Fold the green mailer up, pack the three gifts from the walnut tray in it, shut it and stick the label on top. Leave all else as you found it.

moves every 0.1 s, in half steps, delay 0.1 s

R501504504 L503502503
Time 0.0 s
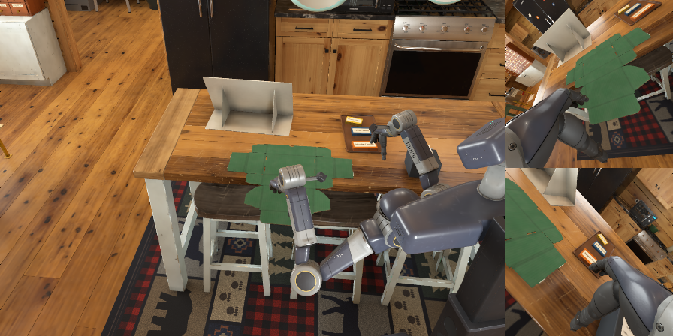C539 R626763603500600500485500599096t515488623i521606624m504606625r487607622l472604602e660763531 L526757521499600500515500401096t515512623i521394624m504394625r487393622l472396602e536765450

R500496506 L501496504
R500484506e495490491 L501484504e507486481
R501468504e495474491 L501468504e507470481
R501456504e495464491 L501456504e505458482
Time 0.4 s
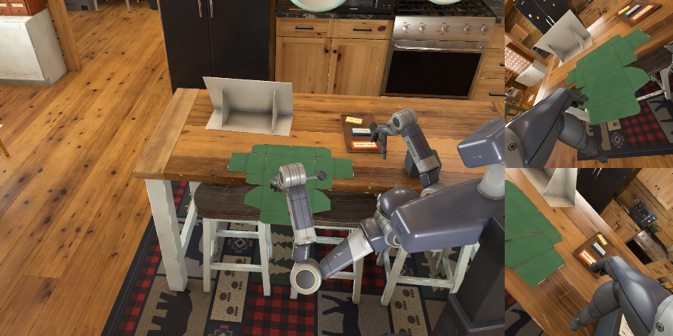C539 R626758603500600500485500599096t515488623i521606624m504606625r487607622l472604602e660759531 L526753521499600500515500401096t515512623i521394624m504394625r487393622l472396602e536761450

R501454504e494462493 L501454502e503458482
R500458506e496464493 L501458504e505460482
R500462506e495466491 L501460504e507462481
R500464506e495468489 L501462504e509464481
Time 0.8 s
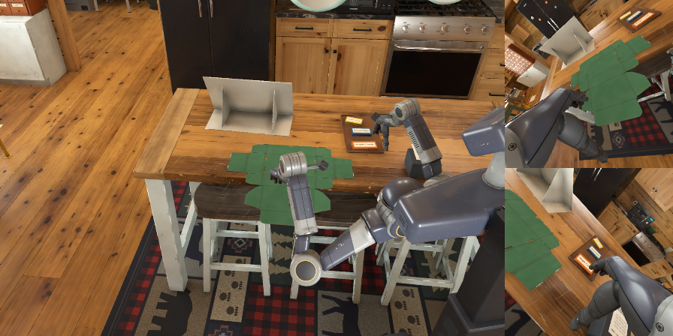C539 R626749603500600500485500599096t515488623i521606624m504606625r487607622l472604602e660752532 L526744521499600500515500401096t515512623i521394624m504394625r487393622l472396602e535753451

R500468506e497472488 L501466504e511466478
R501478504e498478486 L501476504e514474477
hold
hold
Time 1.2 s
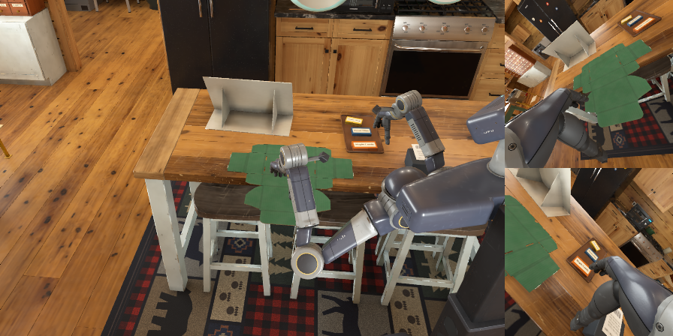C539 R626743603500600500485500599096t515488623i521606624m504606625r487607622l472604602e661743531 L526738521499600500515500401096t515512623i521394624m504394625r487393622l472396602e536745450

R500502506
hold
hold
R546512493505492503500 L532514533504502501500
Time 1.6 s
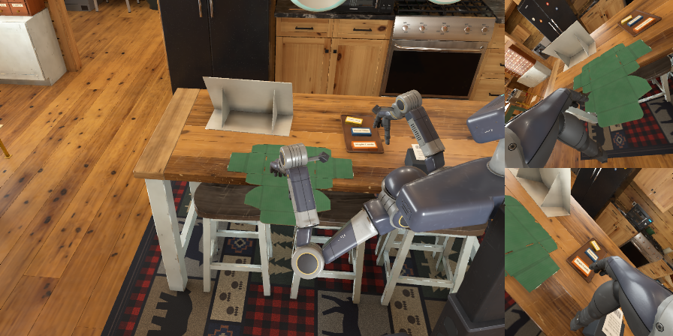C539 R626743603500600500485500599096t515488623i521606624m504606625r487607622l472604602e660744531 L526738521499600500515500401096t515512623i521394624m504394625r487393622l472396602e536745450

R593524483509484504500 L563528561509504502500
R614530479509482504500 L576532572511504501500
R614528479509480504500 L574532573511502501500
R610530476509480504500 L572534571513504501500e528536511
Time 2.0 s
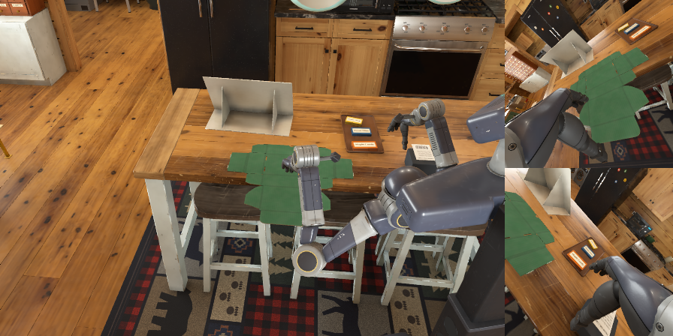C539 R645747599497600507474493596096t515488623i521606624m504606625r487607622l472604602e669755528 L538743533499600506513506401096t515512623i521394624m504394625r487393622l472396602e539750456

R608528476509480504500 L570536572513504501500e528534511
R608528476509480504500 L572534571513504501500e529534515
R610528478509482504500 L572534571513504501500
R610528478509482504500 L574534571513504501500
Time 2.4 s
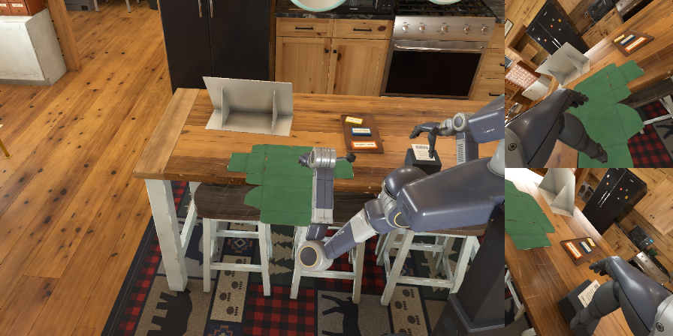C539 R668752593492599514460484590096t515488623i521606624m504606625r487607622l472604602e681766521 L554750549498599515510515402096t515512623i521394624m504394625r487393622l472396602e543757463

R610528478509480504500 L574534573512504499500
R610528478509480504500 L572534573512504499500
R602526480509482504500 L566532567511504501500e527522515
R563518489 L541522543e517514501
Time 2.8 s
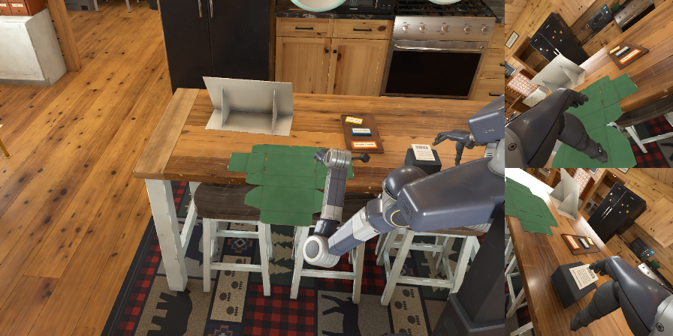C539 R692758588487597520449476582096t515488623i521606624m504606625r487607622l472604602e691772516 L570757564499597524507524403096t515512623i521394624m504394625r487393622l472396602e549762472

Le509510487
R501504504500500500500 L499504504502500499500
L496502501
L499502502
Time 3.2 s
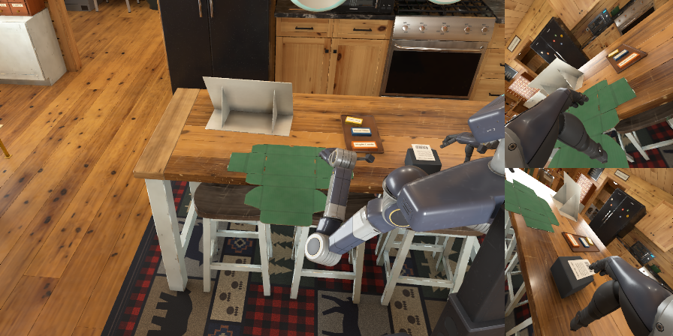C539 R697759586486597522446474580096t515488623i521606624m504606625r487607622l472604602e694773515 L573759567498597526506526404096t515512623i521394624m504394625r487393622l472396602e551764475

hold
hold
R500504506 L500504506
R500506508 L500504508
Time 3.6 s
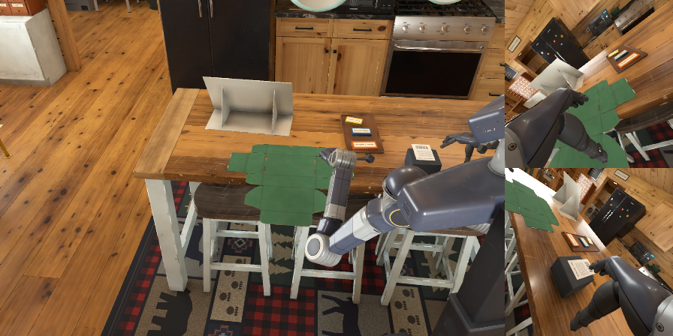C539 R697759587486597522446474580096t515488623i521606624m504606625r487607622l472604602e694773515 L573759567498597526506526404096t515512623i521394624m504394625r487393622l472396602e551764475

R502506508 L500504508
hold
hold
hold
R500502506
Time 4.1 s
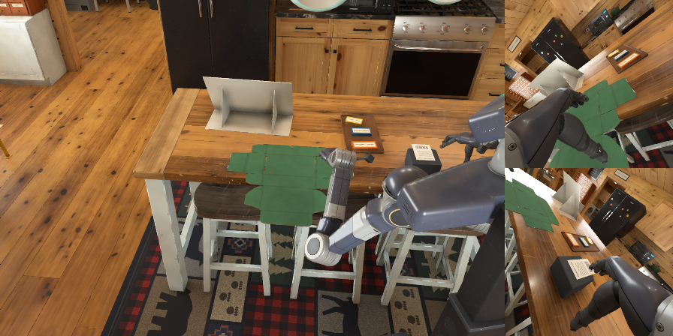C539 R697759587486597522446474580096t515488623i521606624m504606625r487607622l472604602e694773515 L573759568498597526506526404096t515512623i521394624m504394625r487393622l472396602e551764475

R500496508502500499500
R499486513504500501500
R499476519509500502500e511500503
R498468523511500501500e522500504
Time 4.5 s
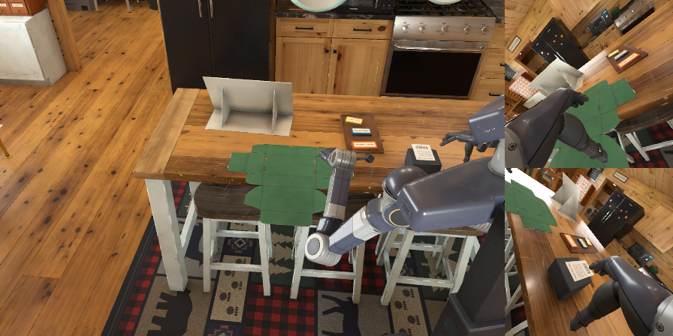C539 R696756589485596525446471579096t515488623i521606624m504606625r487607622l472604602e695772517 L573759568498597526506526404096t515512623i521394624m504394625r487393622l472396602e551764475

R498460523513502501500e527498507
R497452526515502502500e530496510
R495446528517500501500e535494513
R493442527519500501500e541492513
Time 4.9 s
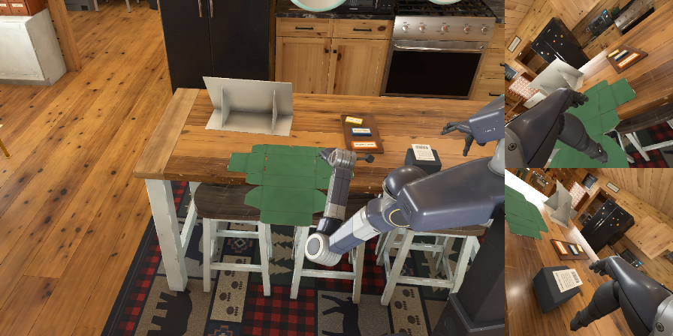C539 R696747594485593534447463577096t515488623i521606624m504606625r487607622l472604602e699771520 L573759568498597526506526404096t515512623i521394624m504394625r487393622l472396602e551764475

R492440525519498501500e547492514
R491440521519498501500e553490512
R490444517518498499500e559486511
R487450514516496498500e566484507
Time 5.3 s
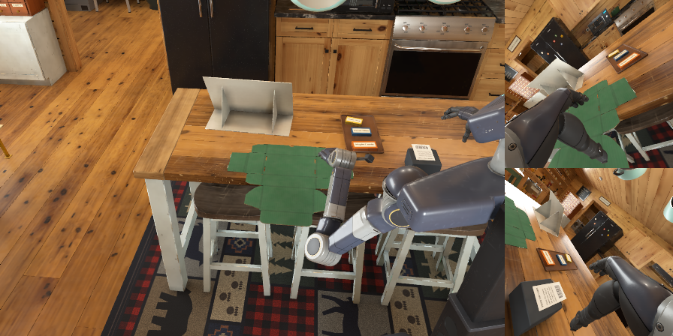C539 R694733598485587547446453570096t515488623i521606624m504606625r487607622l472604602e709768524 L573759568498597526506526404096t515512623i521394624m504394625r487393622l472396602e551764475

R486458510512494499500e571480501
R485470506508494498500e574480496
R487484504506496498500e576480489
R488496501501496498500e579478484
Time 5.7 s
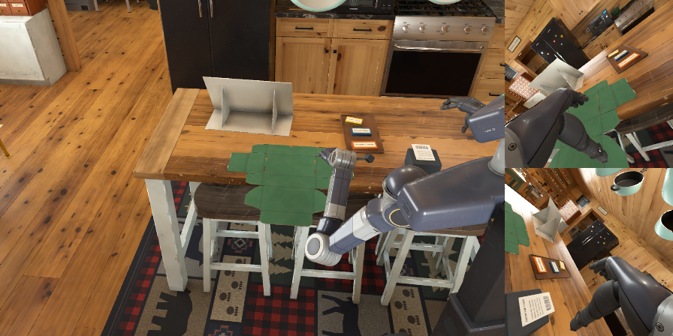C539 R691724600485583553443449564096t515488623i521606624m504606625r487607622l472604602e723763526 L573759568498597526506526404096t515512623i521394624m504394625r487393622l472396602e551763475

R491510496497496497500e581474478
R495524495493496498500e579474470
R498536492489496499500e575474463
R504546491485498500500e571474457
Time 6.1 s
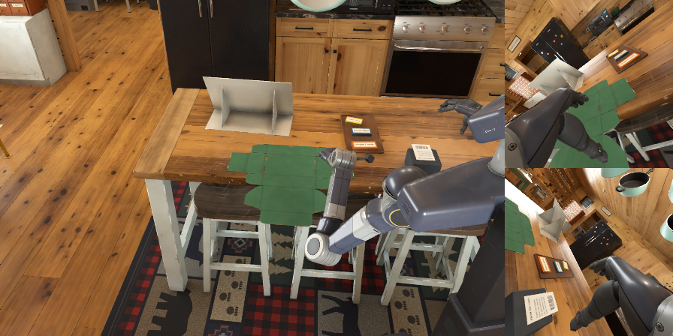C539 R689728597486586549440453565096t515488623i521606624m504606625r487607622l472604602e743756521 L573759568498597526506526404096t515512623i521394624m504394625r487393622l472396602e551764475

R507552490484500500500e568474452
R511558487482502501500e562474447
R514558484480504502500e556476447
R518558483480504502500e550478447
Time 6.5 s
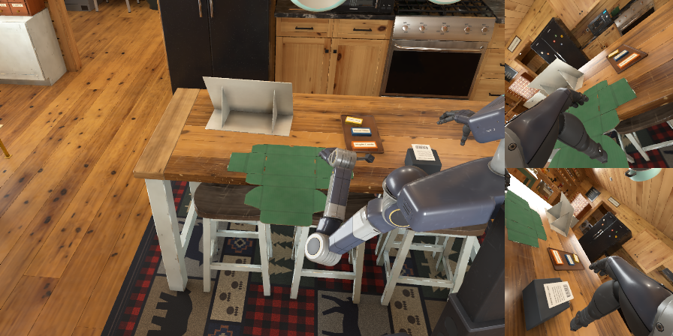C539 R691738594487591539440461570096t515488623i521606624m504606625r487607622l472604602e752751515 L573759568498597526506526404096t515512623i521394624m504394625r487393622l472396602e551764475

R518554483482504503500e543480445
R517550485482506503500e539482446
R515544486484506502500e530486452
R513536488488504501500e525490456
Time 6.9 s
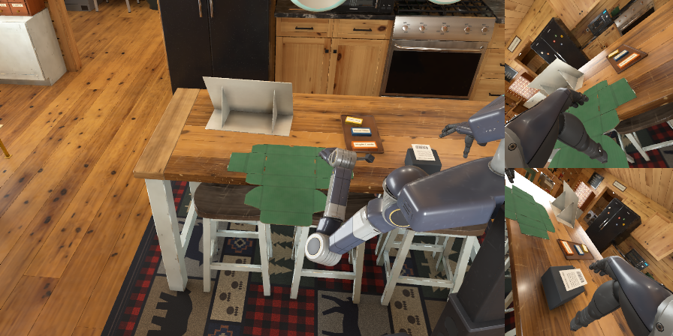C539 R695751588486596526445471578096t515488623i521606624m504606625r487607622l472604602e761745507 L573759568498597526506526404096t515512623i521394624m504394625r487393622l472396602e551764475

R510526493490504503500e520492459
R508516498e515496465
R504508501
R501504502498500501500
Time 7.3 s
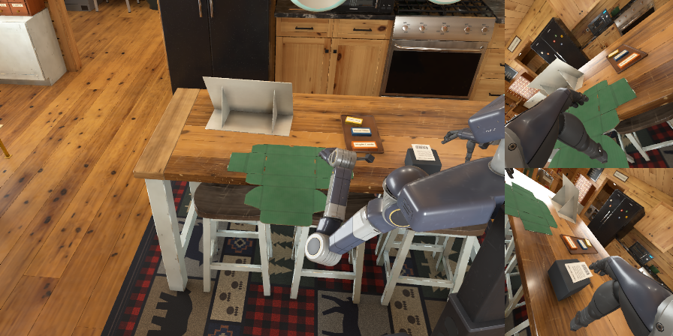C539 R697754586485596522446473580096t515488623i521606624m504606625r487607622l472604602e763744504 L573759568498597526506526404096t515512623i521394624m504394625r487393622l472396602e551764475

hold
hold
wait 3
R497502503
hold
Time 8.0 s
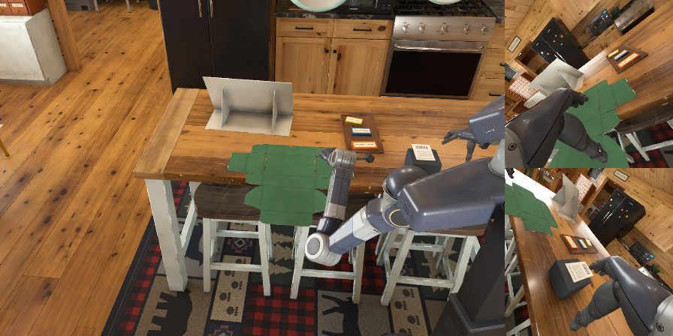C539 R697754586485597522447474580096t515488623i521606624m504606625r487607622l472604602e763744504 L573759568498597526506526404096t515512623i521394624m504394625r487393622l472396602e551764475

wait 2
Lm500502500
Li498500500m500519499r500511501l500502501
Li496500500m500544485r500542494l502524507
Li495500500m502555462r502564467l506554496
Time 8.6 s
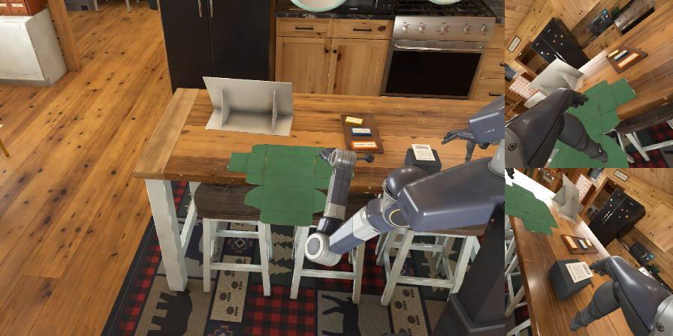C539 R697754586485597522446474580096t515488623i521606624m504606625r487607622l472604602e763744505 L573759568498597526506526404096t515512623i521394624m504399625r488396622l472396603e551764475

Lm502541456r503551448l507561468
Li498500500m502518469l504538454
Ll502511463
Lm500501494l500500484
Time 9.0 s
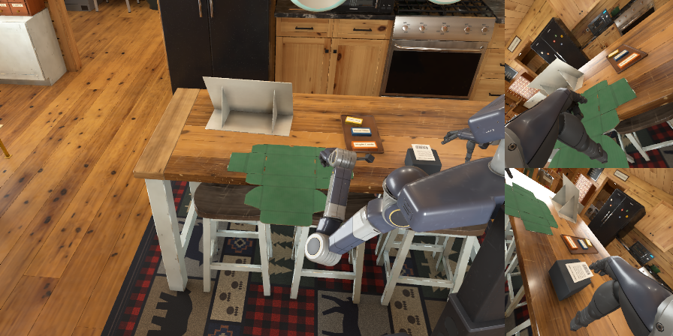C539 R697754586485597522446474580096t515488623i521606624m504606625r487607622l472604602e763744505 L573759568498597526506526404071t515512623i516396624m506456582r490460575l478462577e551764475

Lm500500495r500500495l501500494
Rm500498500 Ll500500498
Ri498500500m500481499r500489501l500498501 Lr500499497
Ri496500500m500456485r500458494l502476507
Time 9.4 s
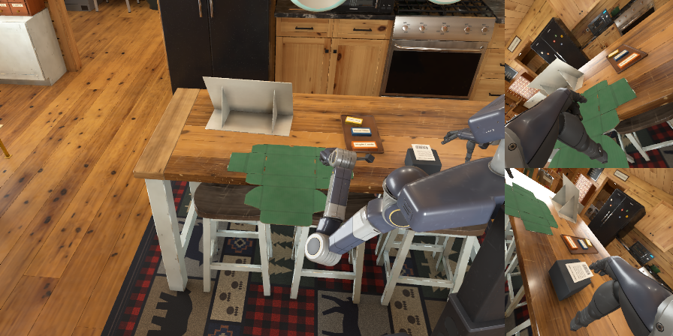C539 R697754586485597522446474580096t515488623i521606624m504605625r487606622l472604602e763744505 L573759568498597526506526404072t515512623i515394624m506456574r490460567l479461560e551764475

Ri495500500m502445462r502437467l506446496
Rm502459456r503449447l507439468
Ri498500500m502482469r502476456l504462454
Rl502489463
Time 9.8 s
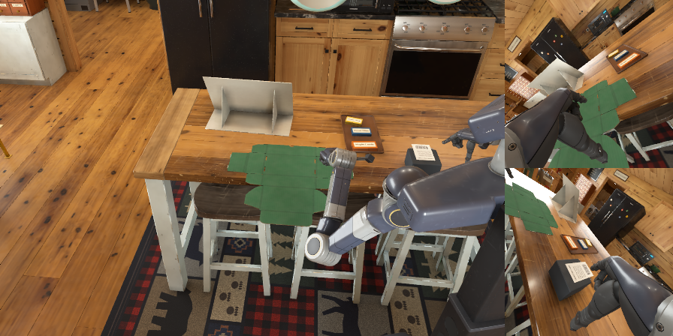C539 R697754586485597522446474580072t515488623i516604624m506546585r490540580l478541587e763744505 L573759568498597526506526404072t515512623i515394624m506456574r490460567l479461560e551764475

Rm500499493r500500496l500500484
Rr500500498
Rr500500498l500500498 B500501500
Rr500500498 B501505499
